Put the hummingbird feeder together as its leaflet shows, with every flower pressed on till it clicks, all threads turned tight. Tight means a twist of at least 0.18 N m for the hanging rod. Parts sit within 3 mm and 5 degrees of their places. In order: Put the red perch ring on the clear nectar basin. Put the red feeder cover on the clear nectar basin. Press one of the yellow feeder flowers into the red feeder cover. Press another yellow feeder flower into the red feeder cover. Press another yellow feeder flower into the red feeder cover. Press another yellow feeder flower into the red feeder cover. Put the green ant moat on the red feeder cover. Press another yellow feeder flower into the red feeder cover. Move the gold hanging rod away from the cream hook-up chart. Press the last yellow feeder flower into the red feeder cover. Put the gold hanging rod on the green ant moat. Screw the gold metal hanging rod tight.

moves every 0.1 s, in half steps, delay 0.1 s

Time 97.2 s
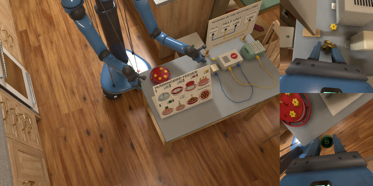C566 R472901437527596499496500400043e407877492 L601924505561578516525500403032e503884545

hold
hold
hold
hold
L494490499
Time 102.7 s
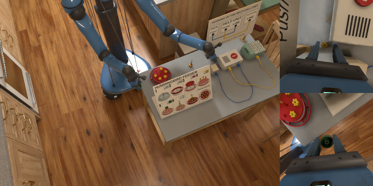C566 R472901437527596499496500400043e407877492 L620924505540591515535500406045e528867536

L501512502
hold
L500500500
L500500500500500500460
L500498500500500500460
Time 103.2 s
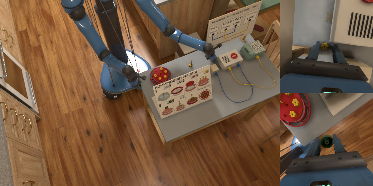C566 R472901437527596499496500400043e407877492 L621925505540591515535500406045e528867536

L500498500500500500460
hold
hold
L498500501500500500468
hold
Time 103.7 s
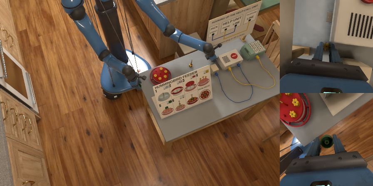C566 R472901437527596499496500400043e407877492 L620925505540591515535500406023e528867536

L500500500
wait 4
R500496500 L500496500
R500486500e500486500 L500486500e500488500
R500472500e500470500 L500472500e500470500
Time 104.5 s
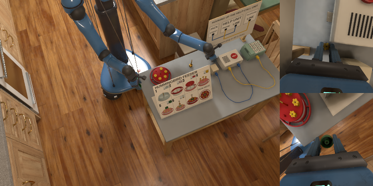C566 R472900437527596499496500400043e407876492 L620925505540591515535500406023e528866536

R498460501e500460500 L498460501e500460500
R498450501e502456499 L498450501e500460500
R498448501e502456496 L498448501e500460500
R500456500e502458499 L500456500e500460500
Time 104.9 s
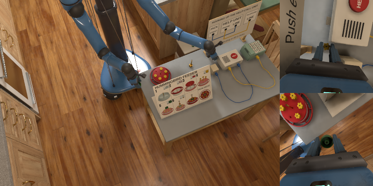C566 R472890437527596499496500400043e407867491 L620915505540591515535500406023e528857536

R500462500e500460500 L500462500e500460500
R500462500e500460500 L500460500e500460500
R500458500e500460500 L500458500e500460500
R500458500e500460500 L498460501e500460500
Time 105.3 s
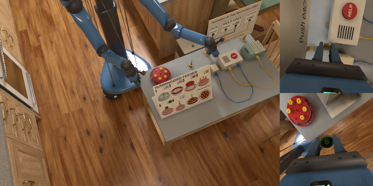C566 R472880437527596499496500400043e407858491 L621904505540591515535500406023e528848536

R498460501e500460500 L498460501e500460500
R498460501e500460500 L500460500e500460500
R500460500e500460500 L500460500e500460500
R500466500e498460501 L500466500e500460500
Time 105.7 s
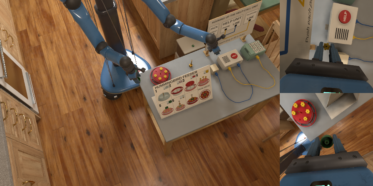C566 R472872437527596499496500400043e407849491 L620897505540591515535500406023e528839536

R500478500e497468502 L500476500e500464500
hold
hold
hold
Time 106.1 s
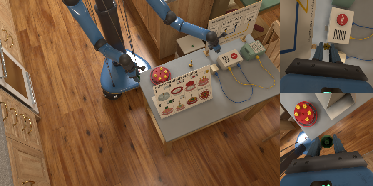C566 R472869437527596499496500400043e407845492 L620893505540591515535500406023e528834536

L500498500
hold
L498496501
L497486499
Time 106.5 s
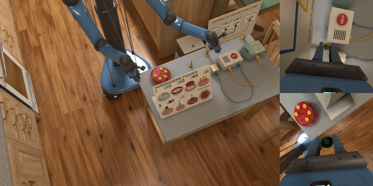C566 R472868437527596499496500400043e407845492 L620893505540591515535500406023e528834536

L488476496500502500500
L460474489500508500500
L435476480501512502500
R498498501 L417482475501512502500
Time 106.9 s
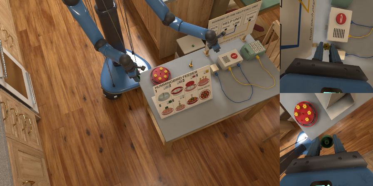C566 R472868437527596499496500400043e407845492 L614888503540591513531500405023e521840538

L405488471500514500500
L400494472500516500500
L401498474501518502500
L401502476501518502500
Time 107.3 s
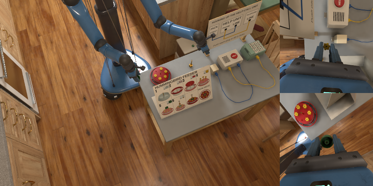C566 R472868437527596499496500400043e407845492 L594886497541591508520500402023e506849541

L402506478500516500500
L400508479500518500500
L400510479501518502500
L400512479501518502500
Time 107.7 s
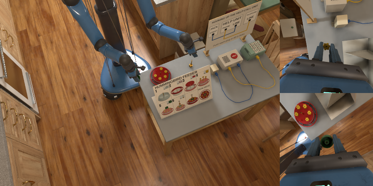C566 R472868437527596499496500400043e407845492 L569887491542591502505500400023e493855547

L400516479500518500500
L401518481500518500500
L403520480498518501500
L404522477498518501500
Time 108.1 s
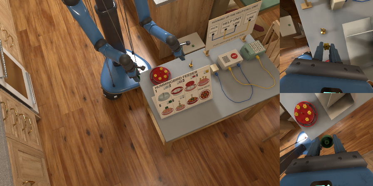C566 R472868437527596499496500400043e407845492 L549890487542590497492500400023e482859555

L404524477500518500500
L405526479500518500500
L405532479498518501500
L406538480499518503500
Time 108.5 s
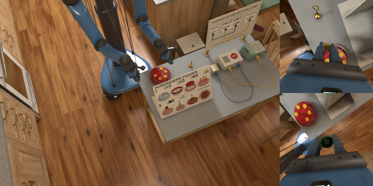C566 R472868437527596499496500400043e407845492 L525897482542590490477500403023e476860562

L410540480501518502500
L421538482500518500500
L433534484498516501500
L449532489499512503500
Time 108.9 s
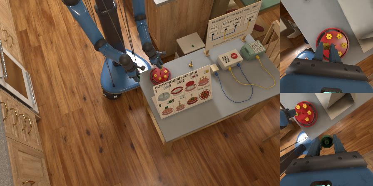C566 R472868437527596499496500400043e407845492 L509904478541590486466501406023e474860565

L465528492
L482524495500504500500
L493516497
hold
